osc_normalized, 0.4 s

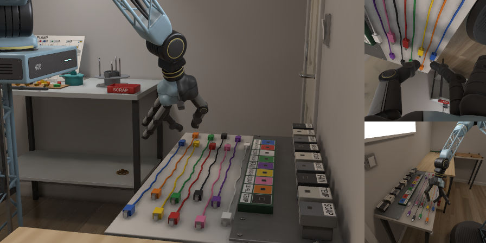R 574 69 76, 12 47 -88, -97 -15 -21, 24, tips 0 -25 176, 30 123 158, 0 22 178, -30 123 158. Base. Camera 799 -1277 394, -17 96 -22, 98 17 0

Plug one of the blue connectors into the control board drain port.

[-0.118, 0.116, 0.000, 0.057, 0.220, -0.180, 0.69, 0.000, 0.000, 0.000, 0.000, 0.000, 0.000, 0.000, 0.000, 0.000, 0.000, 0.000, 0.000, 0.000, 0.000, 0.000]
